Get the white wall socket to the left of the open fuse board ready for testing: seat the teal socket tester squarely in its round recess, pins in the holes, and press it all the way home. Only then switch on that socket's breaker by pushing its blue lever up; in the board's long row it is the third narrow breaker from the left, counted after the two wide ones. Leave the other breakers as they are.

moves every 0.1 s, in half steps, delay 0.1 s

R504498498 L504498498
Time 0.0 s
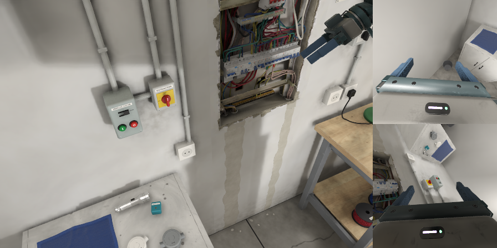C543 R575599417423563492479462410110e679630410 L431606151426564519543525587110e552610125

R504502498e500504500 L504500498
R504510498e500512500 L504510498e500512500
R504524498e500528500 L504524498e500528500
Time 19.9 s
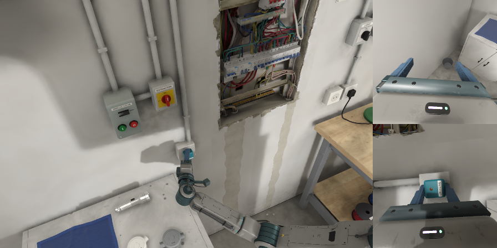C543 R482734452506500600500600500049e557760362 L432646149426564519543525587110e553649125

hold
R493496535 L498496512
R494496533
R497496525
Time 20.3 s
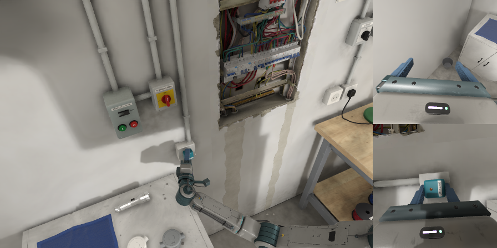C543 R482734452506500600500600500049e557760362 L432646149426564519543525587110e552649126

R501496517
R505496511
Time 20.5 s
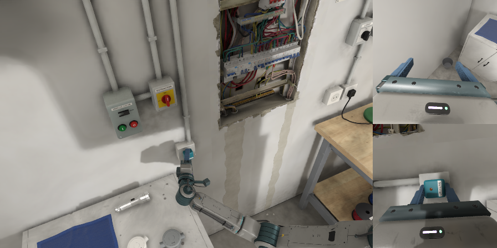C543 R482734452506500600500600500049e557760362 L432646149426564519543525587110e552649126

R507496506 L501496508
R508496503
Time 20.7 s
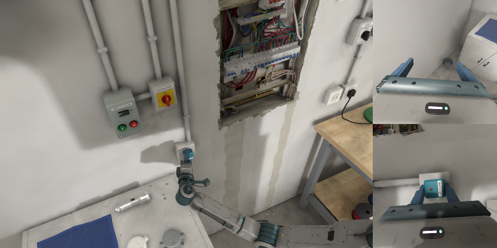C543 R482734452506500600500600500049e558761362 L431646150426564519543525587110e552649126

R507496501
R508496499
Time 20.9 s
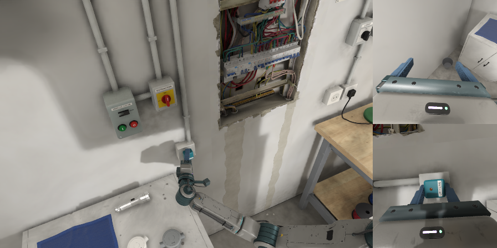C543 R482734452506500600500600500049e558761362 L430647150426564519543525587110e552650125

hold
hold
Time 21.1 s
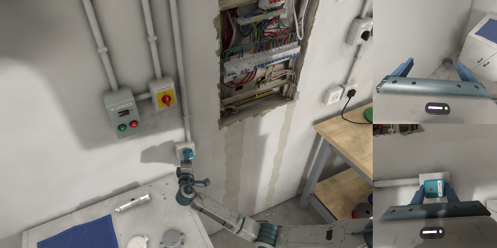C543 R482734452506500600500600500049e558761362 L430647150426564519543525587110e552650125

hold
R507496501500500500525
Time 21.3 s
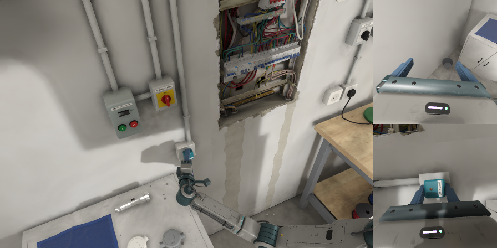C543 R482734452505500600500600500049e558762361 L431646150426564519543525587110e552650125

R506496504
hold
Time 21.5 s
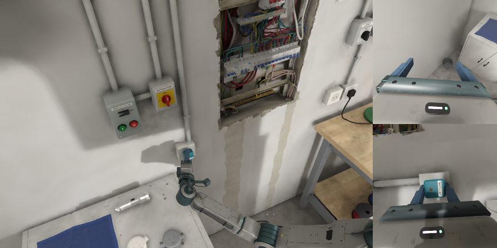C543 R482734452505500600500600500049e558762361 L431646150426564519543525587110e552650125

R505496502
R504498490
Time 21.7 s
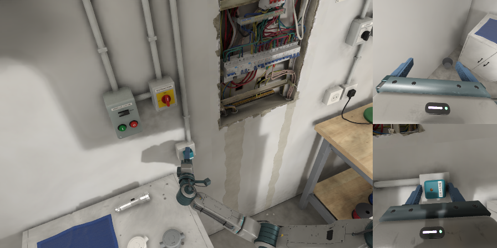C543 R483734453505500600500600500066e559762362 L431646150426564519543525587110e552650125

R503500475
R502500458
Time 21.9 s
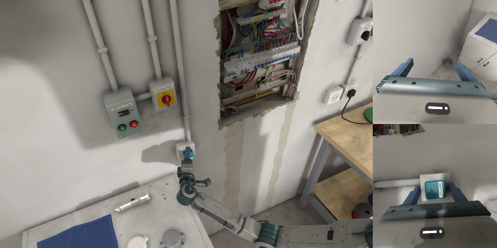C543 R483734452505500600500600500074e559762361 L431646150426564519543525587110e552650125

R505496444
R519490440498500494500
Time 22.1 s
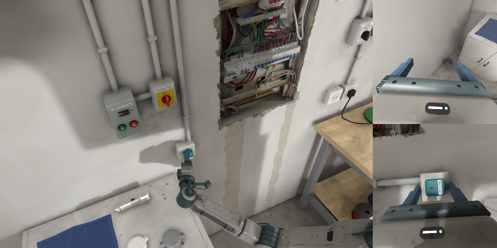C543 R483734448505500600500600500074e559763359 L431646150426564519543525587110e552650125

R537480443495500487500
R560466456491500478500
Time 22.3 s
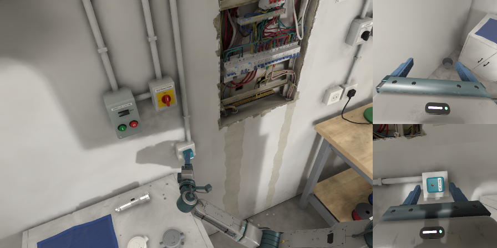C543 R484734443505500600502600499074e559765356 L431647150426564519543525587110e552650125

R577454470489500468500
R592440488490498461500
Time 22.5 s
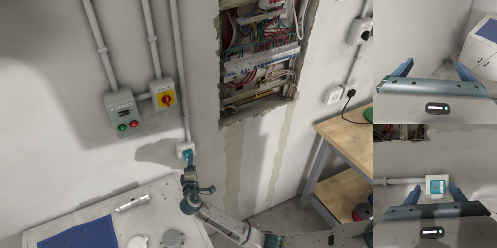C543 R488731440505503600508600497074e561767353 L431646150426564519543525587110e552650125

R602430501491498456500
R607420512493498453500
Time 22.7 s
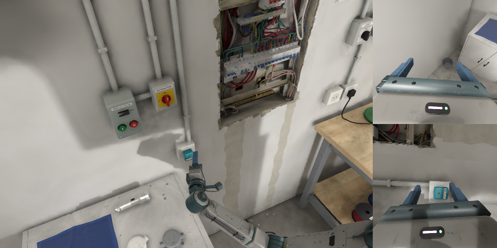C543 R495726439505505600519598494074e564770353 L431646150426564519543525587110e552650125

R608414520493496453500
R607410529495496450500
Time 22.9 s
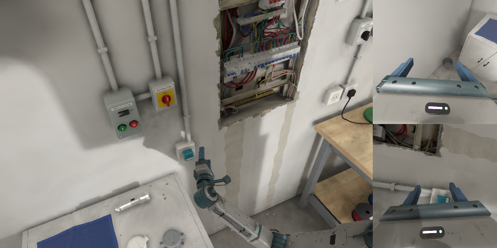C543 R502722439505506600528596493074e567771356 L431646150426564519543525587110e552650125

R605410534495496450500
R603408540494496448500
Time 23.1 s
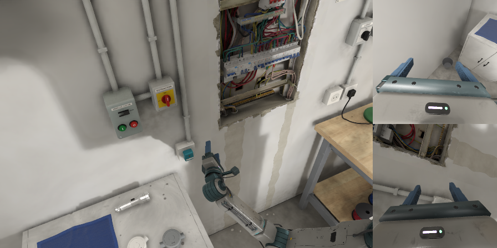C543 R512713442504507600544589491074e570771361 L431646150426564519543525587110e552650125

R600408543492494449500
R599408546492494449500
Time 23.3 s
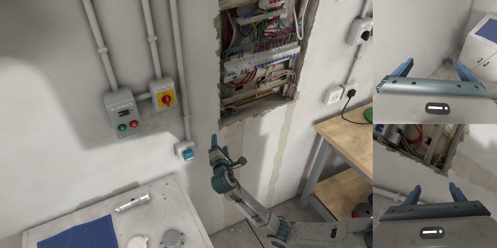C543 R520706445504508600556582491074e574770369 L431646150426564519543525587110e552650125

R599406546493494451500
R598406548493494451500
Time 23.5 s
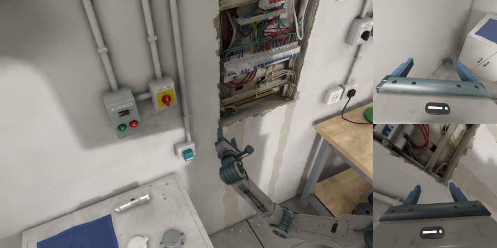C543 R528699449504510599567573490074e578766378 L431646150426564519543525587110e552650125

R598406548493494451500
R596406553493494451500
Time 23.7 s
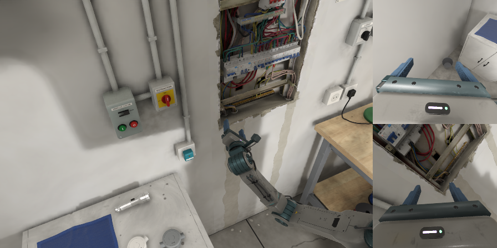C543 R535692452503512599577563490074e582762388 L431646150426564519543525587110e552650125

R596408553495496450500
R594406559495496450500
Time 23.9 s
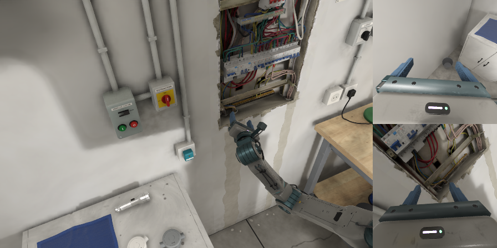C543 R542684457503513599585552490074e588755398 L431646150426564519543525587110e552650125

R592408561493496451500
R590408567493496451500
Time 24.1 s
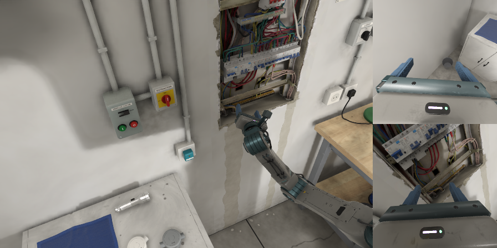C543 R550677461504514599591540491074e594748406 L431646150426564519543525587110e552650125

R587410570493496451500
R581416570494496455500
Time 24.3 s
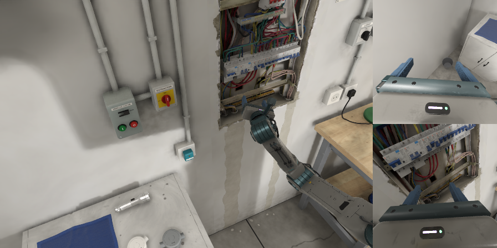C543 R556670467505515599596527491074e601739414 L431646150426564519543525587110e552650125

R573424567494496459500
R556442552494496470500
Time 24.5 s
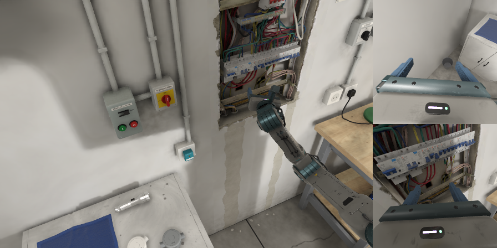C543 R563663472506516599599514492074e608732419 L431646150426564519543525587110e552650125

R539458538496498480500
R524474522497498488500
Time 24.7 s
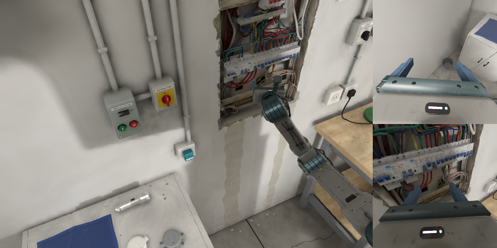C543 R567659477506517598600505493074e612726422 L431646151426564519543525587110e552650125

R514484514
R509490507500500496500
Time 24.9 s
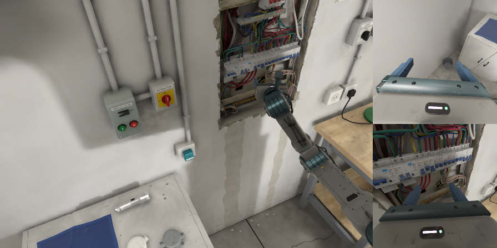C543 R569657479507518598600502493074e614723423 L431646151426564519543525587110e552650125

R506492504
hold
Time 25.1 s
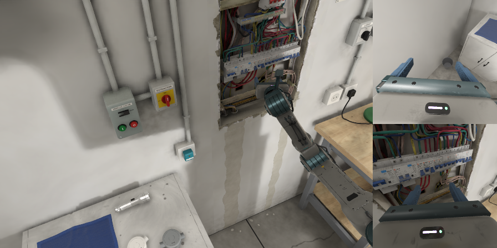C543 R569656479507518598600501493074e614723423 L431646151426564519543525587110e552650125

hold
R504498500
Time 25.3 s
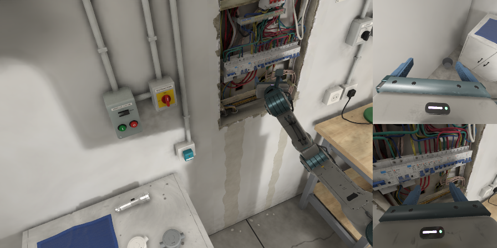C543 R569656479507517598600500493074e614722423 L431646151426564519543525587110e552650125

hold
hold
hold
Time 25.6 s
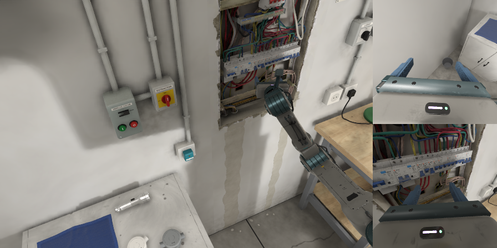C543 R569656479507517598600500493074e614722423 L431646151426564519543525587110e552650125

hold
hold
R502500499
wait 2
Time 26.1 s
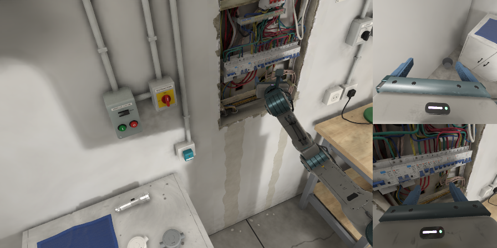C543 R570656479507517598600500493074e615722423 L431646150426564519543525587110e552650125

hold
R521500509
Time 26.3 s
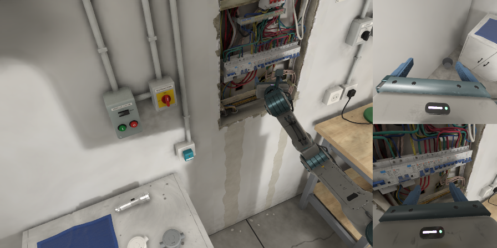C543 R569656479507517598600500493074e615722423 L431646150426564519543525587110e552650125

R539502521
R559504538500498500500
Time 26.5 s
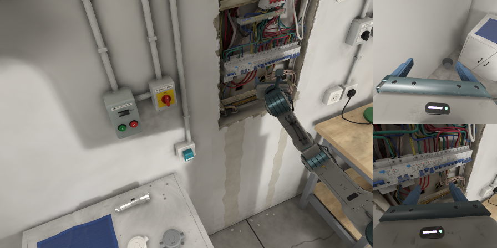C543 R570656480507517598600500493074e615722423 L431646150426564519543525587110e552650125

R566508550
R557506559
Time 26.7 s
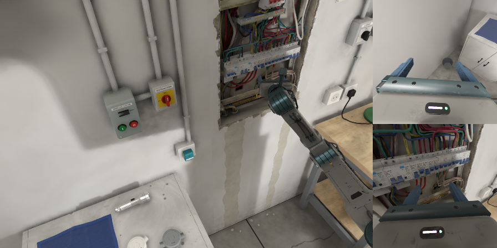C543 R575657483507517598600500493074e624719425 L431646150426564519544525587110e552650125

R537504558
R514500550
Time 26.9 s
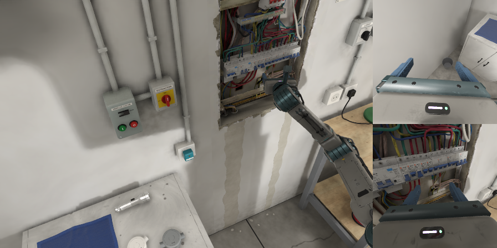C543 R580658488506517598600500493074e637713425 L432646150426564519543525587110e552650125

R498498542
R491498532
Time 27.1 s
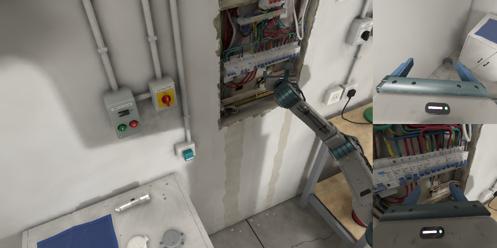C543 R580658492506517598600500494074e640711425 L432646150426564519543525587110e552650125

R495496524
R499494513 L506496498
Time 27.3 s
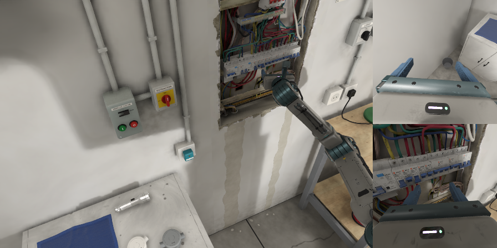C543 R579658495506518598600500494074e638712425 L430646151426564519543525587110e552650125

R504490505
R504486498 L506496498
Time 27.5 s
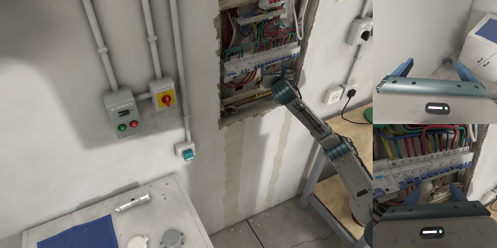C543 R579658496506518598600500494074e636713425 L431646151426564519543525587110e552650125

R505482496
R504480494
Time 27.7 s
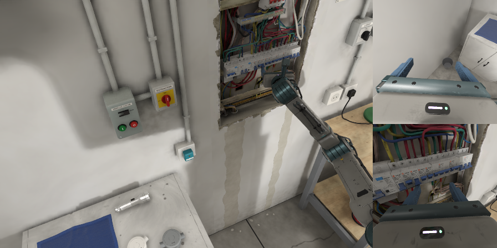C543 R579657496506518598600500494074e635713426 L431646151426564519543525587110e552650125

R505474491
R506470489
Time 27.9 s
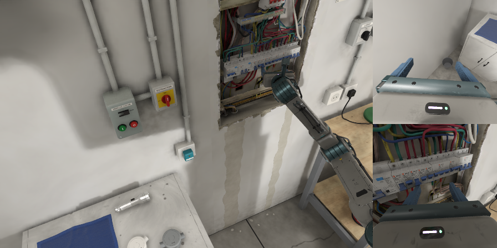C543 R579657496506519598600499494074e634714426 L431646151426564519543525587110e552650125

R505464487
R506460484
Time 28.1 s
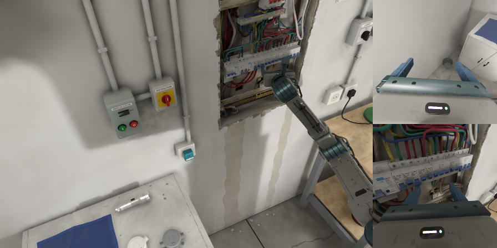C543 R579656496506520598600498494074e633714426 L431646152426564519543525586110e552650125

R509460481
R510472476
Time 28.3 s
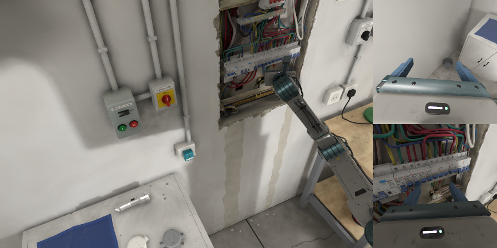C543 R580653494506519598600498494074e631713426 L431646151426564519543525587110e552650125

R512488467
R515492453
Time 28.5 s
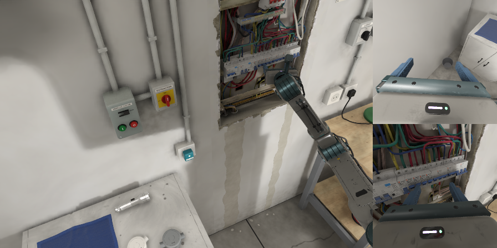C543 R580651492506518598600500494074e631713426 L431646150426564519543525587110e552650125

R517488437503500501500
R515480416504498500500
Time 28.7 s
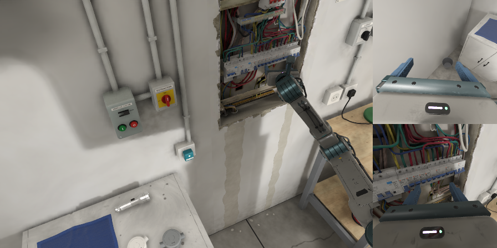C543 R581651489506517598600500494074e633712426 L431646151426564519543525587110e552650125

R513472400506496500500
R505470398509496501500
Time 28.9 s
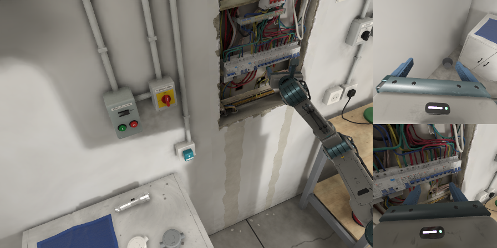C543 R583649482506516599600500494074e635711426 L431646151426564519543525587110e552650125

R499470409509496501500
R498476432509496501500
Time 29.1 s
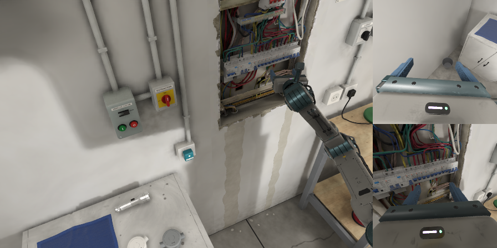C543 R583647474504514599600500496074e636710426 L431646150426564519543525587110e552650125

R498482453507496501500
R499488470
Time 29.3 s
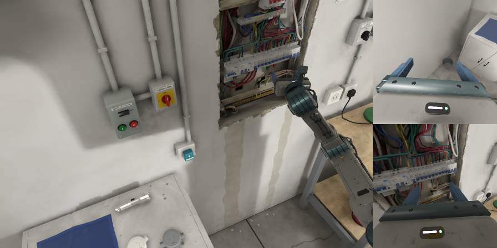C543 R582645468503511599600500497074e634711426 L431646150426564519543525587110e552650125

R501490482504498500500
hold
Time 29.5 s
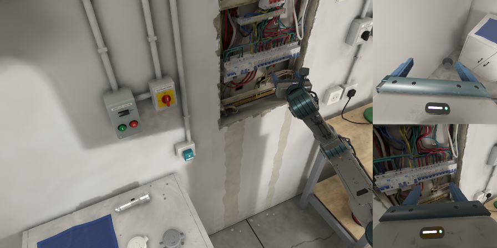C543 R582644466502510599600501498074e633711426 L431646151426564519543525587110e552650125

hold
hold
